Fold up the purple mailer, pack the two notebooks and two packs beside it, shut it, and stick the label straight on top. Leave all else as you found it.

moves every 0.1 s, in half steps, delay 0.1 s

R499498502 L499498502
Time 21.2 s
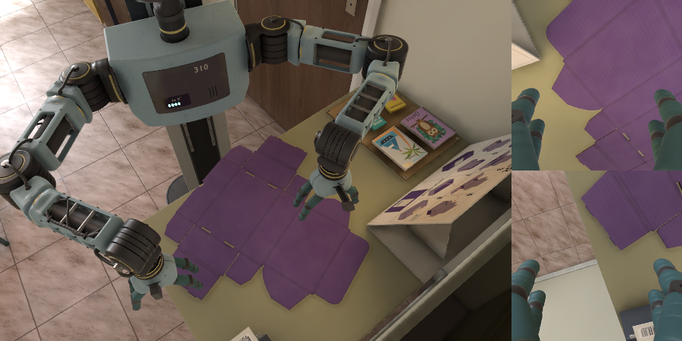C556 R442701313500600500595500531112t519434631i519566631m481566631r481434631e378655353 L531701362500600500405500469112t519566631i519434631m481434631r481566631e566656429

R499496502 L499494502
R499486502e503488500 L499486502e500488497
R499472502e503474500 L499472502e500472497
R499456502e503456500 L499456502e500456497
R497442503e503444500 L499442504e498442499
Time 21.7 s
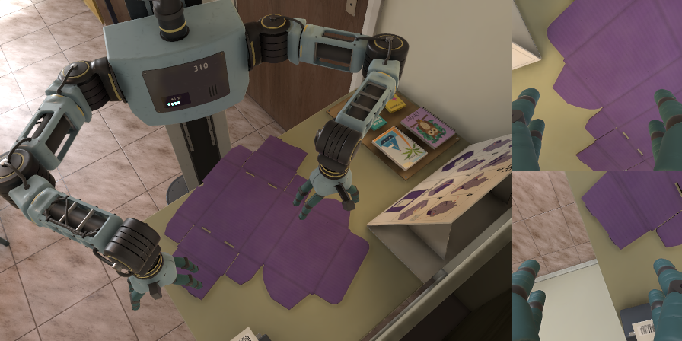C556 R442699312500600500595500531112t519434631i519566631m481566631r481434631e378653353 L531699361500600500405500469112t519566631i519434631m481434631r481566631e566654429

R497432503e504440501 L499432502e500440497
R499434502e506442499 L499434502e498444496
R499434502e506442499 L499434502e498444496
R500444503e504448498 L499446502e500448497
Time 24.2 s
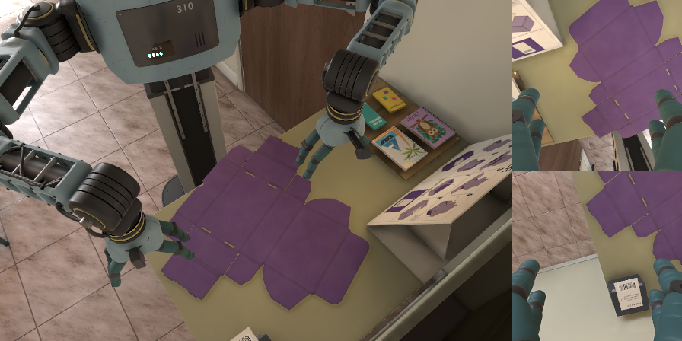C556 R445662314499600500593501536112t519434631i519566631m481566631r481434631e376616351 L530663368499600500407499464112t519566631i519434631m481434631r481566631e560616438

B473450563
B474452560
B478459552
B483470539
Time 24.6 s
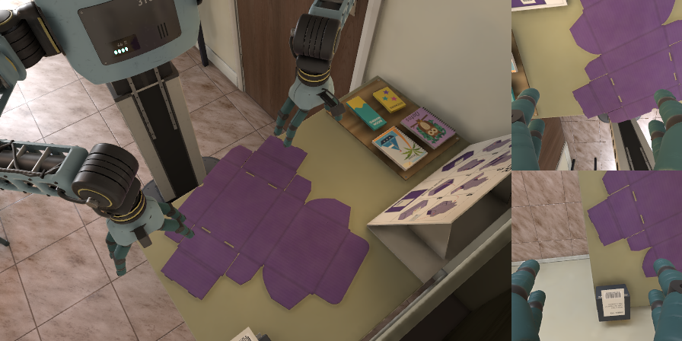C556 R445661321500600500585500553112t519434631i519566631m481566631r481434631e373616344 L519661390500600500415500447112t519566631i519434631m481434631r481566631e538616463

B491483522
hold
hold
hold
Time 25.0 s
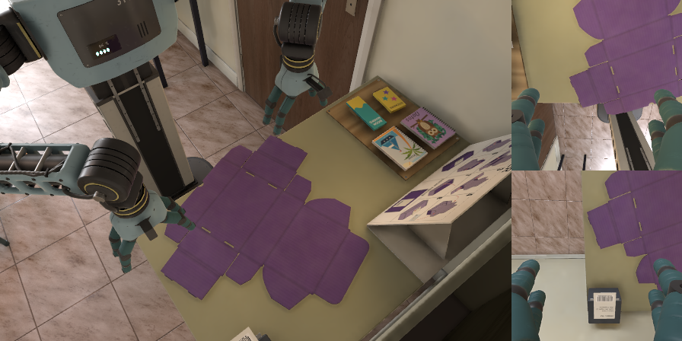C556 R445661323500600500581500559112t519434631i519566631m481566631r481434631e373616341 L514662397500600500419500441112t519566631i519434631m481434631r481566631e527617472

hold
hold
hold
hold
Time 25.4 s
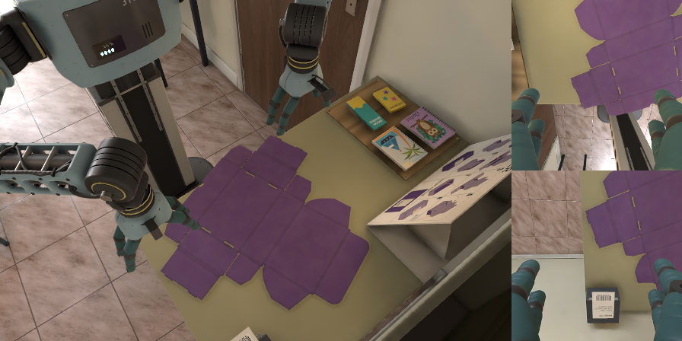C556 R447661323500600500581500559112t519434631i519566631m481566631r481434631e372616341 L515662397500600500419500441112t519566631i519434631m481434631r481566631e527616473

hold
hold
hold
hold
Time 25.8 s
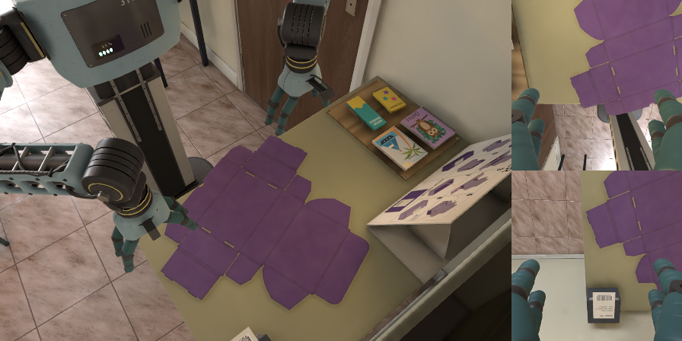C556 R446661323500600500581500559112t519434631i519566631m481566631r481434631e372616341 L515662397500600500419500441112t519566631i519434631m481434631r481566631e527616472

hold
R497498502
E499500
E484495
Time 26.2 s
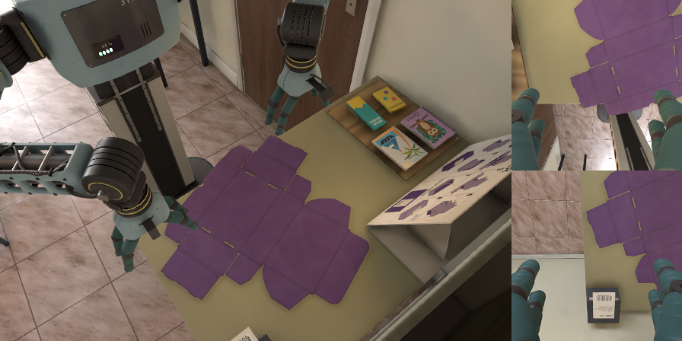C556 R446661323500600500581500559112t519434631i519566631m481566631r481434631e372616341 L515662397500600500419500441112t519566631i519434631m481434631r481566631e527616473

E457486
E430477
E419473
E432477
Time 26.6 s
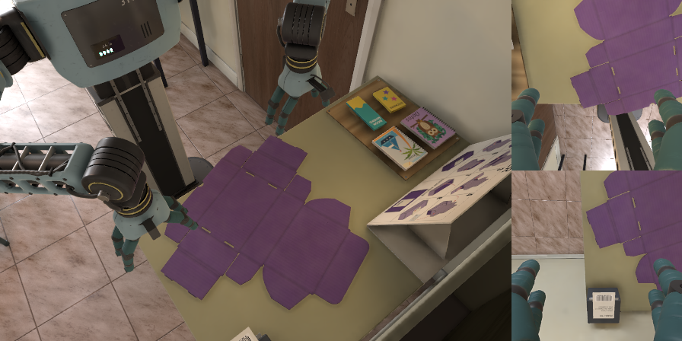C556 R446661323500600500581500559112t519434631i519566631m481566631r481434631e372616341 L515662397500600500419500441112t519566631i519434631m481434631r481566631e527616472

hold
hold
hold
hold
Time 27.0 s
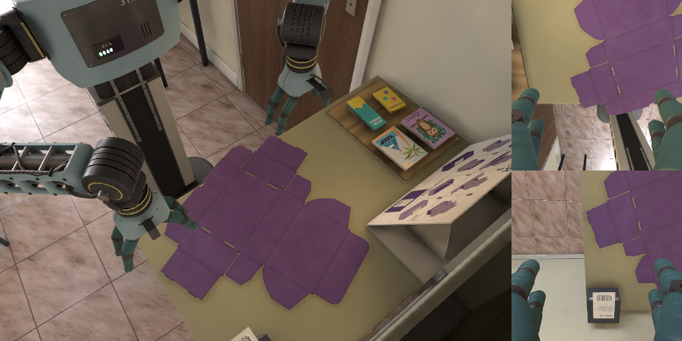C556 R446661323500600500581500559112t519434631i519566631m481566631r481434631e372616341 L515662397500600500419500441112t519566631i519434631m481434631r481566631e527616472

hold
hold
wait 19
R522544506500492490500t500511500i500490500m500490500r500510500 L499496502t500489500i500511500m500511500r500489500
R545590513497482480500t500512500i500488500m500488500r500512500 L499492502t500488500i500512500m500512500r500488500
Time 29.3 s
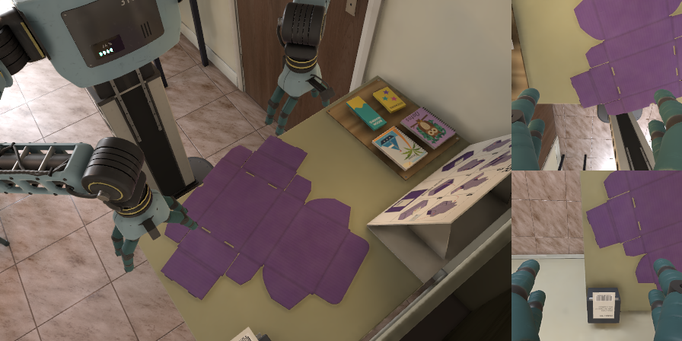C556 R446661323500600500581500559112t519434631i519566631m481566631r481434631e372616341 L515662397500600500419500441112t519566631i519434631m481434631r481566631e527616472

R563628516497476473500t500511500i500489500m500489500r500511500 L499490502t500489500i500511500m500511500r500489500
R570642519495474469500t500510499i500490499m500490499r500510499 L497488500t500489499i500510499m500510499r500489499
R573646519496472468500t500511499i500489500m500489500r500511500e516574509 L497488500t500489499i500511500m500511500r500489500
R572646520495472466500t500511494i500489496m500489496r500511496e521574513 L496488502t500489494i500511496m500511496r500489496
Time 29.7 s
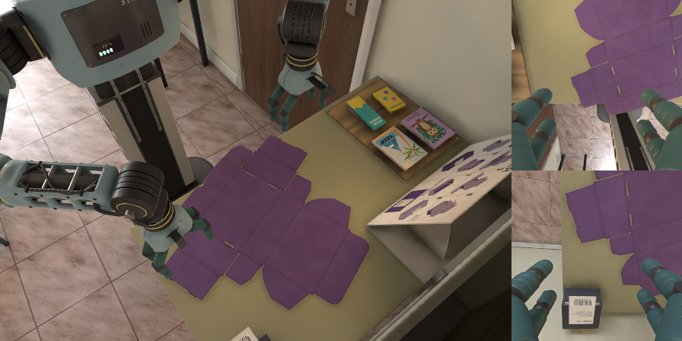C556 R457681325513599500572491568085t519450631i519552631m481552631r481448631e374624341 L515661397500600500419500441085t519550631i519448631m481448631r481551631e527616472

R572646520495472466500t500514487i500489490m500489490r500511490e527574517 Lt500486486i500512489m500512489r500488488
R572646520495472466500t500516482i500485484m500485484r500515484e532576524 Lt500484483i500515484m500515484r500485484
R573648519495472466500t500513486i500485484m500485484r500515484 Lt500487486i500515484m500515484r500485484
R569640518495474466500t500499500i500496499m500496499r500504499 Lt500500499i500504499m500504499r500496499
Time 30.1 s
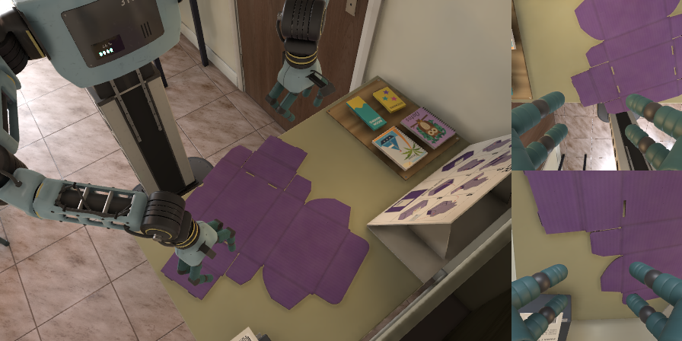C556 R469704328530595501558481579051t519469616i519536621m481536621r481464621e378636344 L515659397500600500419500441051t519531616i519464620m481464620r481535620e527616472

R549602514496480475500t500506498i500488495m500488495r500512495 Lt500494498i500513495m500513495r500487495
R526558509t500502499i500499499m500499499r500501499 Lt500498499i500502499m500502499r500498499
R508524506496496492500t500510493i500487493m500487493r500513493 Lt500490494i500512493m500512493r500488493
R500506503t500512492i500482490m500482490r500518490 Lt500488493i500516490m500516490r500484490
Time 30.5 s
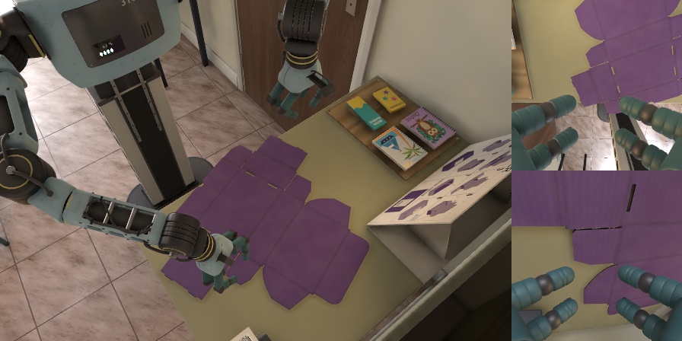C556 R477719330541591504547475585037t519474613i519527616m481527616r481473616e384646349 L515659397500600500419500441036t519526613i519474615m481474615r481526615e527616472

Rt500500499i500501498m500501498r500499498 Lt500501499i500499498m500499498r500501498
Rt500494502i500507499m500507499r500493499 Lt500503499i500497497m500497497r500504497
Lt500509503i500489502m500489502r500511502
hold
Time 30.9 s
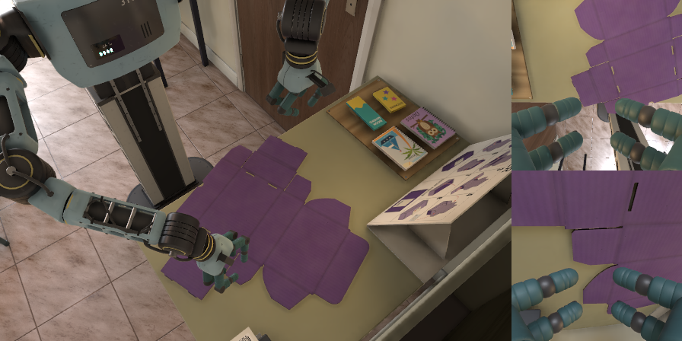C556 R478720330542591503547476585032t519475611i519524612m481524612r481476612e384647349 L515659397500600500419500441029t519524610i519478611m481478611r481522610e527616472

R496498502
L496498502
hold
R496498502
hold
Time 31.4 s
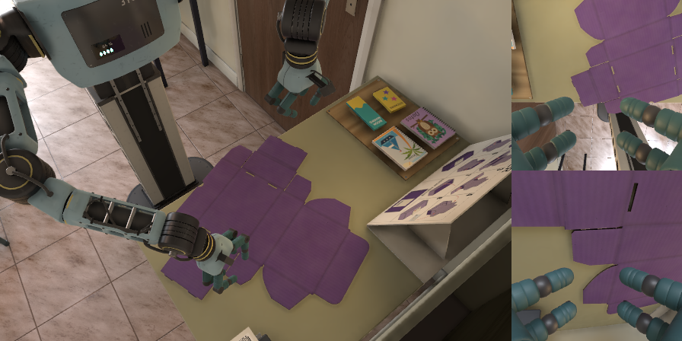C556 R477720330542591503547476585038t519473612i519527612m481527612r481473612e384647349 L515659398500600500419500441039t519528612i519473612m481473612r481527612e527616472

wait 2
L494500501
L486504495496500505500
L469514488491502516500
L448522477483502530500
L424530465477500545500e501522508
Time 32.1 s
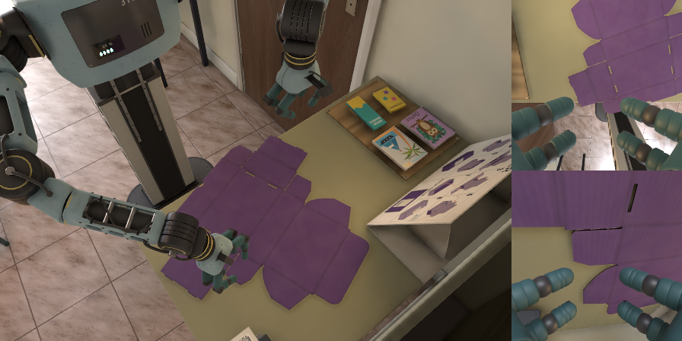C556 R477720330542591503547476585038t519473612i519527612m481527612r481473612e383647349 L513660397497600499419497441039t519528612i519473612m481473612r481527612e527616472

L401530455469494559500
L382522444463488575500
L372506434458478585500e500548520
L375484424454466597500e500548524
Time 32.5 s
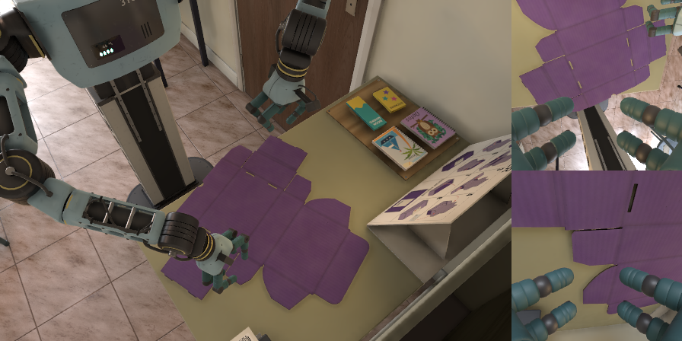C556 R477720330542591503547476585038t519473612i519527612m481527612r481473612e383647349 L499665390469594484425466443039t519528612i519473612m481473612r481527612e527621474

L392460414452450606500e497550528
L422438406456432614500e495556531
L464422400463414622500e492558531
L516424400477398627500
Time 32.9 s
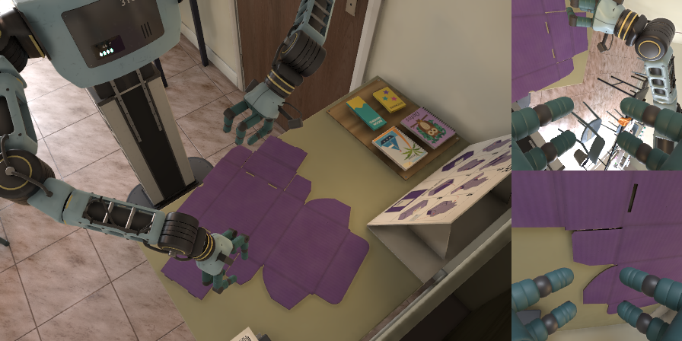C556 R477720330542591503547476585038t519473612i519527612m481527612r481473612e383647349 L479660376434558453470422445039t519528612i519473612m481473612r481527612e527628477

L572448409493384626500
L620494427509374623500
L653552456528370617500e481558536
L664610493545370612500e479556532
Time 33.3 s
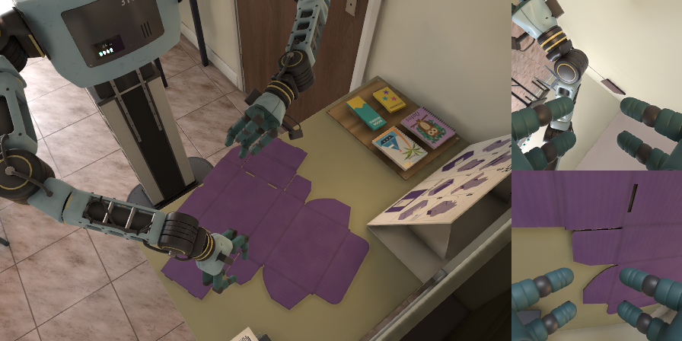C556 R477720330542591503547476585038t519473612i519527612m481527612r481473612e383647349 L486649359451511414555427459039t519528612i519473612m481473612r481527612e525638482

L652660532564374609500e479552529
L629696567577380608500e478550524
L601710596583390607500e480544517
L573706617585402601500e481538513
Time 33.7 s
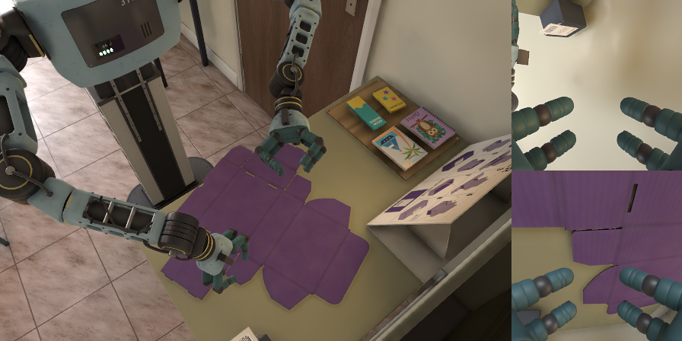C556 R477720330542591503547476585038t519473612i519527612m481527612r481473612e383647349 L513670360507525404599483503039t519528612i519473612m481473612r481527612e522646488

L546686627579414592500e483532513
L521658627573428580500e486526509
L501626617565442567500e488520506
L490594599553454553500e490516503
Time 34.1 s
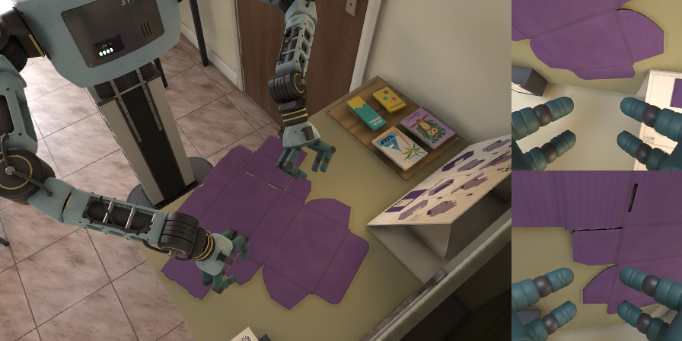C556 R477720330542591503547476585038t519473612i519527612m481527612r481473612e383647349 L523701379523571433583521552039t519528612i519473612m481473612r481527612e519651491

L485564575541468539500e494512501
L486538549526480526500e496508499
L490518527
hold
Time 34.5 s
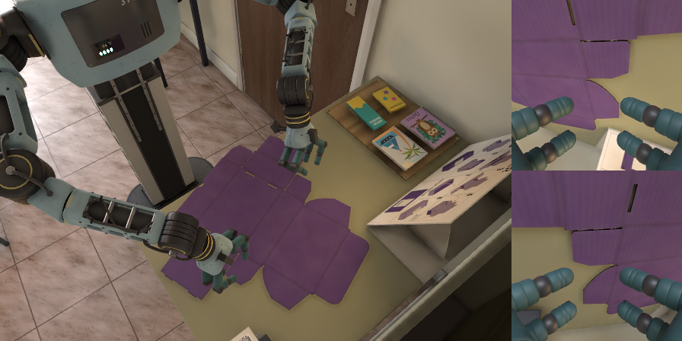C556 R477720330542591503547476585038t519473612i519527612m481527612r481473612e383647349 L522714393514589457564525573039t519528612i519473612m481473612r481527612e518653492

L498502506503498502500
hold
hold
hold
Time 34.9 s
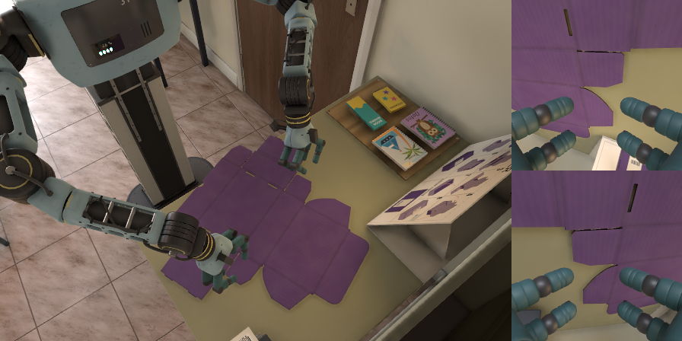C556 R477720330542591503547476585038t519473612i519527612m481527612r481473612e384647349 L521716394513591460562525575039t519528612i519473612m481473612r481527612e518653492

R498522503 L496526502
R498546503 L493556502
R498560506502498501500 L493580502
R499560504 L493586502
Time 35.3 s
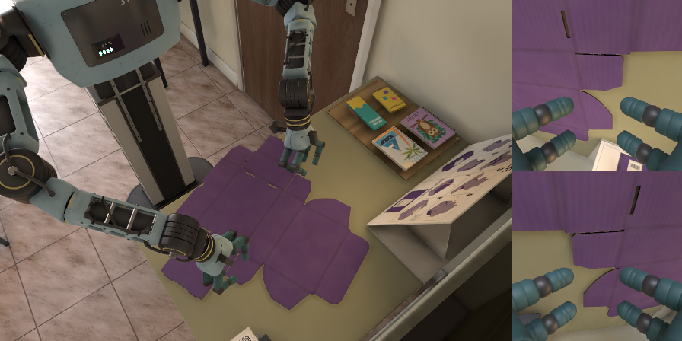C556 R477723330542591503547476585038t519473612i519527612m481527612r481473612e384648350 L521719394512591460562525575039t519528612i519473612m481473612r481527612e517654492

R498552506 L493574502
R497540508 L490556503
R497524510 L487534501
R495512516 L484516495
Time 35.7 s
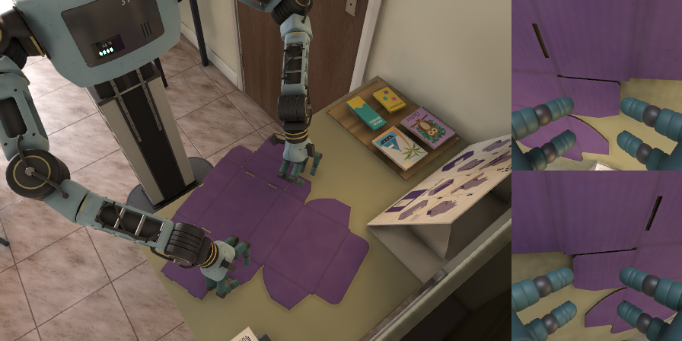C556 R477732331541591504546475585038t519473612i519527612m481527612r481473612e388652353 L520731395512591460562525575039t519528612i519473612m481473612r481527612e515659490

R489504515498502499500 L482504494501500498500
R483500510500504500500 L482500494501502498500
R474500506500506500500 L480500493500504500500
R468500504500506500500 L479500492498506499500
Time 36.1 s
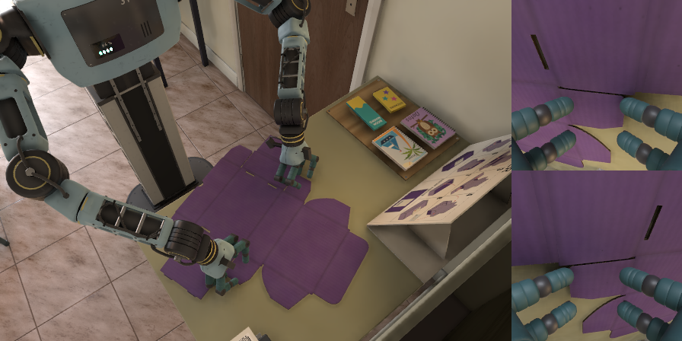C556 R476733333542591503547476585038t519473612i519527612m481527612r481473612e386653353 L518733394513591460562524575038t519527611i519473612m481473612r481527612e514660489

R460500503500508500500 L474500488498508499500
R453500503500508500500e454492481 L471500486500510500500
R444500502501510498500e445490480 L464500481500510500500
R436500500501512498500 L459500478500512500500
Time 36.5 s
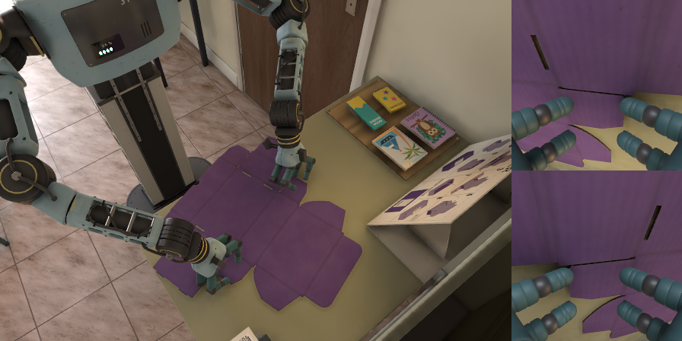C556 R471733333541591501550476583038t519473612i519527612m481527612r481473612e380652350 L515733393512591460565524572038t519527612i519473612m481473612r481527612e513661488

R428500497501514498500 L454500471500514500500
R419500496502516501500 L449500468499516502500
R414500492502518501500 L444500462499516502500
R411500490500518500500 L442500458497518500500
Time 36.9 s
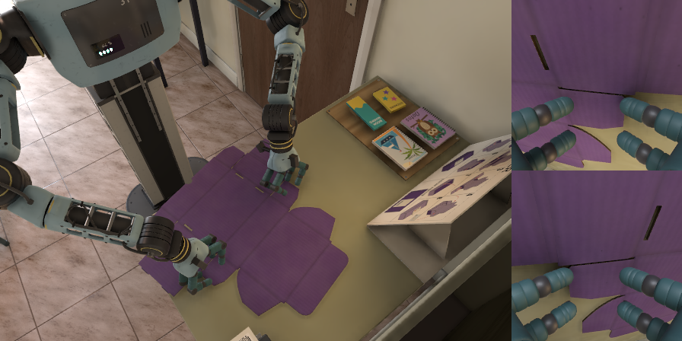C556 R460733332542591498556476579038t519472612i519527612m481527612r481473612e369651347 L508733388509591460570523567038t519527612i519473612m481473612r481527612e512663484

R412500485501518498500 L441500452498518499500t500501501
R413500484501516498500 L443500449498516499500
R417500482500516500500 L443500449500516500500
R423500481500514500500 L448500450499514502500
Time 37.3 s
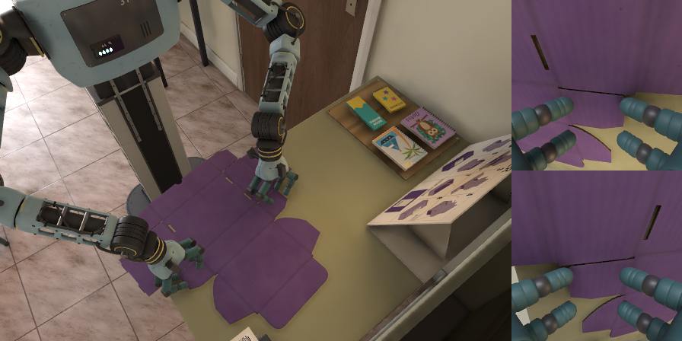C556 R446733330542591494564476573039t519472612i519527612m481527612r481473612e356649347 L500733381505591459576523560039t519527612i519473612m481473612r481527612e510666478

R433500481500514500500 L451500452499514502500
R440500481500512500500 L457500457499512502500
R450500483502510501500 L463502463499510502500
R458500487502508501500 L468502469497508500500
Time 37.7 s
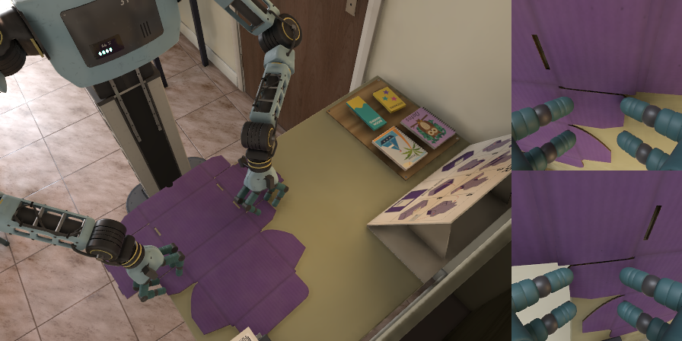C556 R435733327541591491569476568039t519472612i519527612m481527612r481473612e347647348 L492733374501591459580524554039t519528612i519473612m481473612r481527612e507669470

R465500487500506500500 L473502473498506499500
R471500489500506500500 L479500477498506499500
R479496487 L492496484
R487492488 L504490491
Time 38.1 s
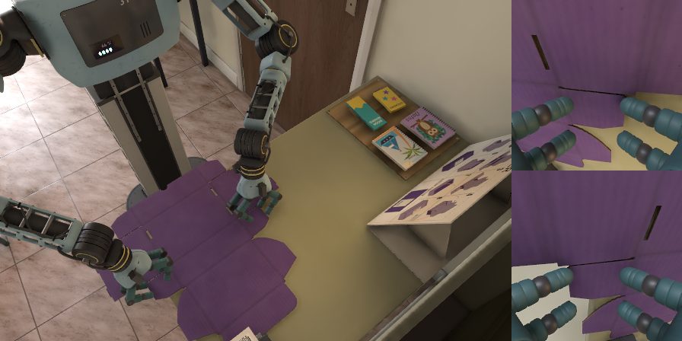C556 R429733324540591489572476565039t519472612i519527612m481527612r481473612e342645348 L488733369500591458583523551039t519528612i519473612m481473612r481527612e505670465

R490476483 L515476496
R491464481e492478494 L522462501
R495466486 L518466503t500499499
L510478503
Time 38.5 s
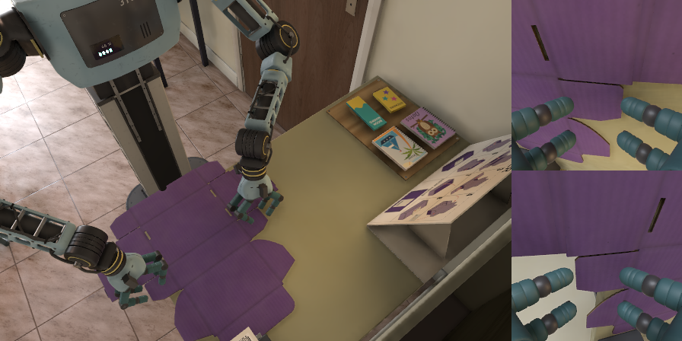C556 R427731322540591489573476564038t519473612i519527612m481527612r481473612e340644348 L489730367500591458583524550039t519528612i519473612m481473612r481527612e506669464

R498490499
hold
hold
hold
